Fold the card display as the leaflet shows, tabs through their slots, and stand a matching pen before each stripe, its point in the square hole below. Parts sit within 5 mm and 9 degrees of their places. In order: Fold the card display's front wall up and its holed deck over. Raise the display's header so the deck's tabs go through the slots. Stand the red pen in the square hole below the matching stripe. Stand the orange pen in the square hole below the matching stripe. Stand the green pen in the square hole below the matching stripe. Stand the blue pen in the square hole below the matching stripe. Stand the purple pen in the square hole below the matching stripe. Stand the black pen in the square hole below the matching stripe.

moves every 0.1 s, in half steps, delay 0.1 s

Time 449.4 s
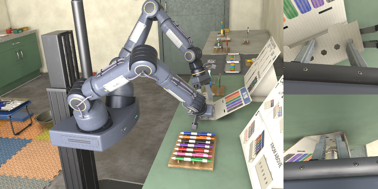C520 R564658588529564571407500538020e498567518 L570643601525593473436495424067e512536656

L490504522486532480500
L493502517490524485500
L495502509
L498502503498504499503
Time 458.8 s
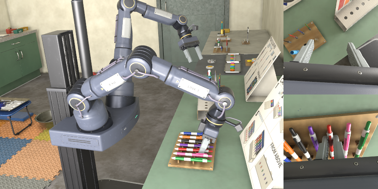C520 R546656507467594510473500404010e496567514 L568609666531585457418500442070e479529678

R500472504499500497500
R503446515499500490500
R514434547497500477500
R527432581493498464500
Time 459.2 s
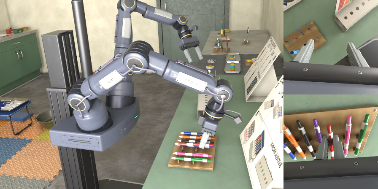C520 R548647512475596508473501404009e491558516 L568609666530585457418500442070e479529678

R533438602493498457500
R534444610493498457500
R532450616493496457500
R531454615494496459500
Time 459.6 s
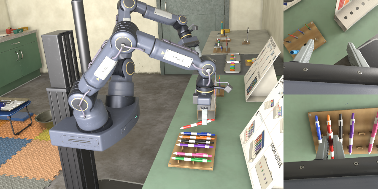C520 R554636532502600503475503403009e483546524 L568609666530585456418500442070e479529678

R530456619494498459500
R528458620492498458500
R525462621492498458500
R523466620492498458500
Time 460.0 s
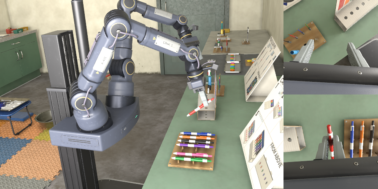C520 R561627558533594497478504403009e476536536 L568609666530585456418500442070e479529678

R524468622492498458500
R523470624492498458500
R520474625490498457500e478500630
R519478627490498457500
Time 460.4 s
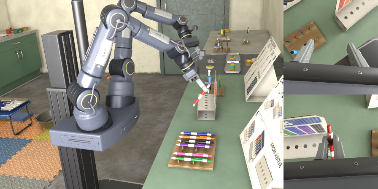C520 R567621584560580492481504402009e472532558 L568609666530585457418500442070e479529678

R518482624490500457500
R518484624490500457500
R519488627490500457500
R520494620490500457500
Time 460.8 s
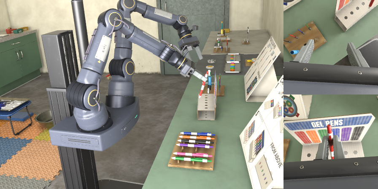C520 R571618611581557486483501402009e465538591 L568609666531585457418500442070e479529678

R519502594492500463500
R516508565494500471500
R510506531497500485500
hold
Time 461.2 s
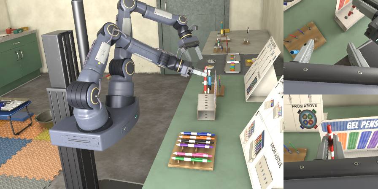C520 R576619630592535484483499401009e458557616 L568609666531585456418500442070e479529678

hold
hold
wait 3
R498498496
hold
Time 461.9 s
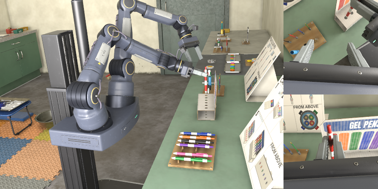C520 R576619630592534484483500401009e458558617 L568609666530585456418500442070e479529678

hold
hold
R498510496
R498524496500502500500
R498536496
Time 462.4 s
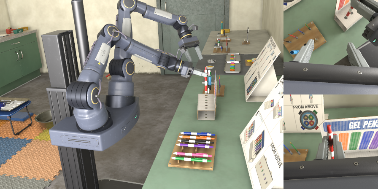C520 R576620630592534484483500401009e458559618 L568609666530585456418500442070e479529678

R498542499
R498544499
R498544499
R497534498
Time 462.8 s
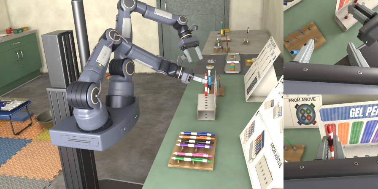C520 R576629630592535483482500402009e459565622 L568609666530585456418500442070e479529678

R497524498500500500514
hold
R498502499
hold
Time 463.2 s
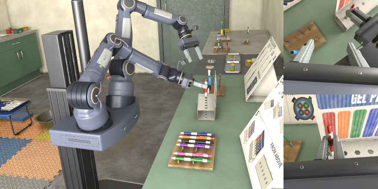C520 R576635629592535483482499402015e459570624 L568609666530585456418500442070e479529678

hold
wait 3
R497498501
hold
hold
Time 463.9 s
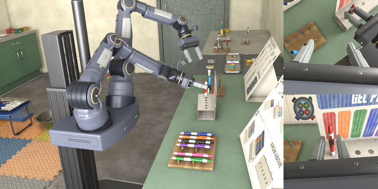C520 R576635630592535483482500402023e459570624 L568609666530585456418500442070e479529678

hold
R469496501e482488499
R446496497501500505500e473466491
R446500469507500520500e491436464
R458508432509502536500e520408429
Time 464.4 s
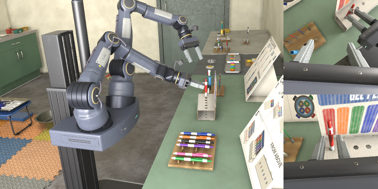C520 R569635629591538483482500402023e455562621 L568609666531585456418500442070e479529678

R468512403511502545500e551394391
R474512386513500549500e577392351
R479512377515502550500e590408316
R482510376513502549500
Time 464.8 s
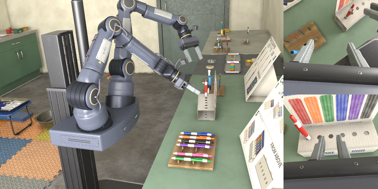C520 R563637612576563487481502402023e464546602 L568609666531585456418500442070e479529678

R482508379511500548500
R481508381511500548500
R482508379510502550500
R485508378510502550500
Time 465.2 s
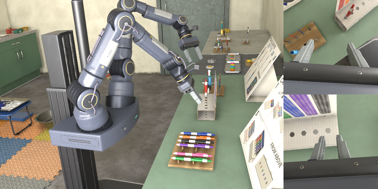C520 R559639586549587493479504402023e479537560 L568609666531585456418500442070e479529678

R486508381511502548500
R486508381511502548500
R485512383510502550500
R485514383509502552500
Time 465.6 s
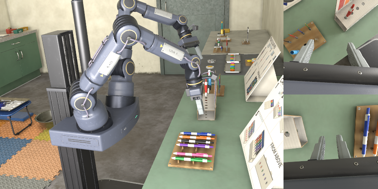C520 R556641560515599500476504403023e485543534 L568609666531585456418500442070e479529678

R485516390509502549500
R486516404507502543500
R487518430505502535500
R490518457503500527500
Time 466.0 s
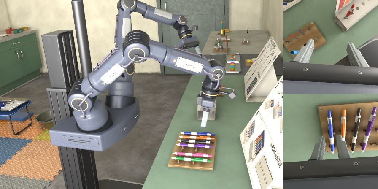C520 R554645535476597508473502404023e496560523 L568609666531585456418500442070e479529678

R493512480501500514500
hold
hold
hold
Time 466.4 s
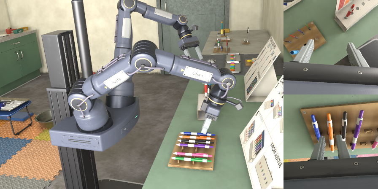C520 R553647531467594510473500404023e499564523 L568609666531585456418500442070e479529678

R497498501500500500500
hold
R498508499
R498528499
R497542498
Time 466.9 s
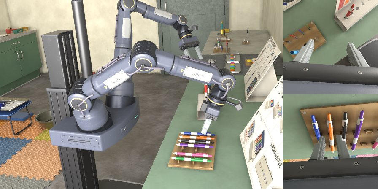C520 R553648531467594510473500404023e499564523 L568609666531585456418500442070e479529678

R498542499
R498530499500500500484
R498516499
hold
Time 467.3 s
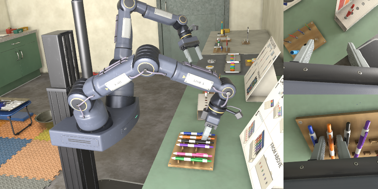C520 R553657531467594510473500404023e501568522 L568609666530585456418500442070e479529678

hold
hold
hold
R498482503499500497500
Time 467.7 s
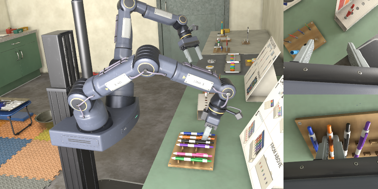C520 R553656531467594509473500404010e501568522 L568609666530585456418500442070e479529678

R500456507499500495497
R508436526498500483500
R520430558494498466500
R528430583490498453500e447420527
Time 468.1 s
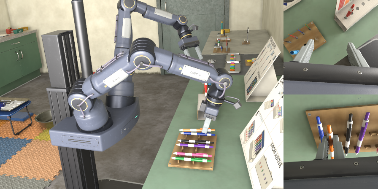C520 R555645537480598507473501404009e495557525 L568609666530585457418500442070e479529678

R532432600491498448500
R531438606490498446500
R530442612490498446500
R526446614490498446500
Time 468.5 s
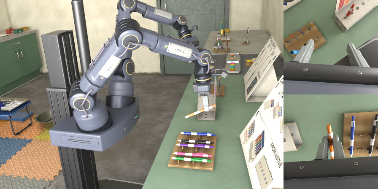C520 R562631560520598499476504403009e484542535 L568609666530585456418500442070e479529678

R524450618488496445500
R523456620486496444500
R520462620488498445500
R517468626486498444500e463492645
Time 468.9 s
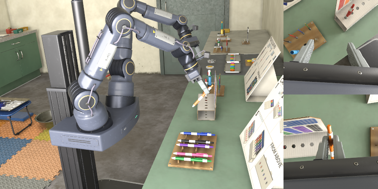C520 R568622586557581491480503402009e476534558 L568609666530585456418500442070e479529678

R517472623486500444500
R514480616488500445500
R514486612487500446500
R514494596489500452500
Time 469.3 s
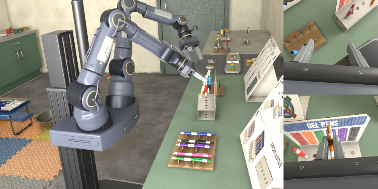C520 R571618609582556485481501402009e469537584 L568609666530585456418500442070e479529678

R516502569492500463500
R511504537496500479500
R504502514499500490500
hold
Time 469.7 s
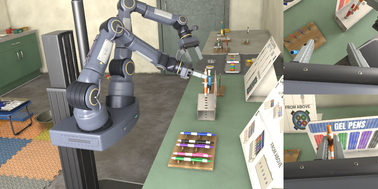C520 R574619622592535483481500402009e463550606 L568609666530585456418500442070e479529678

hold
hold
R498512499
R497526498
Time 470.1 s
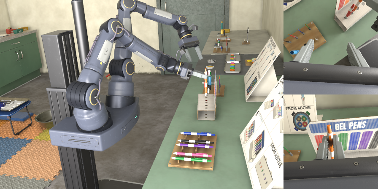C520 R574619622592534482481500402009e463550608 L568609666530585456418500442070e479529678

R498536496
R497542498
R497542498
R497542498
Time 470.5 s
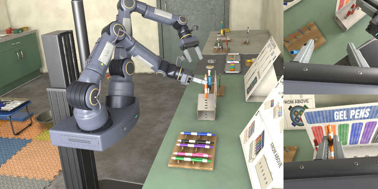C520 R574628622592534482481500402009e465555611 L568609666530585456418500442070e479529678

R498536499
R498524499500498500514
R498512499
hold
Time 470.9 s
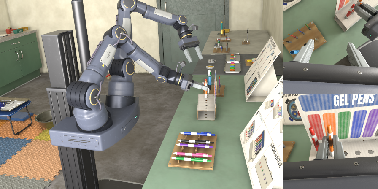C520 R574635621592534483482500402009e466560614 L568609666530585456418500442070e479529678

hold
hold
hold
R497498498
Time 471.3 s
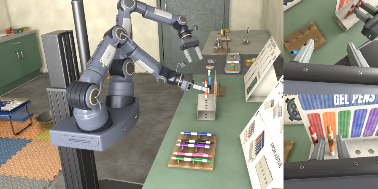C520 R574635622592534483482500402023e466560615 L568609666530585456418500442070e479529678

hold
hold
hold
R472496500502500501500
R447496495501502505500
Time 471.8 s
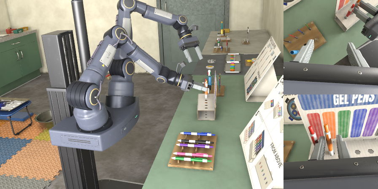C520 R574635621592534483482500402023e466560615 L568609666530585456418500442070e479529678

R441500461505502519500
R452506419509500533500
R463510393510500538500
R469510383509500540500
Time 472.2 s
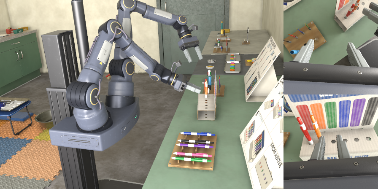C520 R564635613587547484482501402023e462550608 L568609666530585456418500442070e479529678

R472510377511502541500
R474508381510502538500
R477508380508500537500
R478508383508500537500
